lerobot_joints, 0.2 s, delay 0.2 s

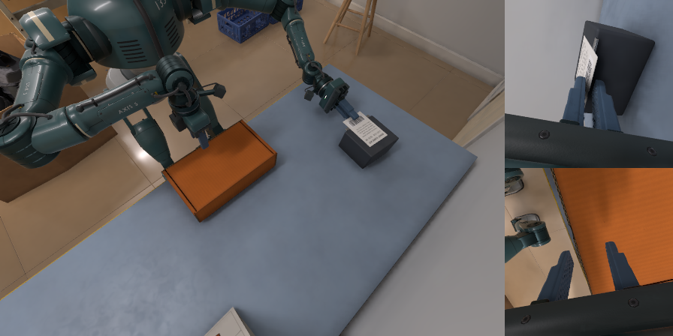R joints 96 29 -85 107 95 -95 -9, 418 -69 915, 6 1 -100, 100 -4 6, 40. L joints 42 64 -59 95 -29 -20 12, 631 358 854, 98 -12 -14, -14 3 -99, 10. Torso joints 282. Base. Camera 815 -220 1476, -37 31 -88, 66 75 -1
{"right_j1.pos": 96.4, "right_j2.pos": 28.6, "right_j3.pos": -85.2, "right_j4.pos": 107.1, "right_j5.pos": 94.5, "right_j6.pos": -94.7, "right_j7.pos": -9.0, "right_grip.pos": 37, "left_j1.pos": 41.9, "left_j2.pos": 64.1, "left_j3.pos": -59.1, "left_j4.pos": 94.7, "left_j5.pos": -29.1, "left_j6.pos": -20.2, "left_j7.pos": 11.6, "left_grip.pos": 9, "t1.pos": 281.7, "forward.pos": 0.0, "left.pos": 0.0, "turn_left.pos": 0.0}

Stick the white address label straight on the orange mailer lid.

{"right_j1.pos": 96.4, "right_j2.pos": 28.5, "right_j3.pos": -85.2, "right_j4.pos": 107.0, "right_j5.pos": 94.5, "right_j6.pos": -94.7, "right_j7.pos": -9.1, "right_grip.pos": 37, "left_j1.pos": 41.8, "left_j2.pos": 63.9, "left_j3.pos": -59.0, "left_j4.pos": 94.4, "left_j5.pos": -29.3, "left_j6.pos": -20.0, "left_j7.pos": 11.7, "left_grip.pos": 0, "t1.pos": 281.7, "forward.pos": 0.0, "left.pos": 0.0, "turn_left.pos": 0.0}
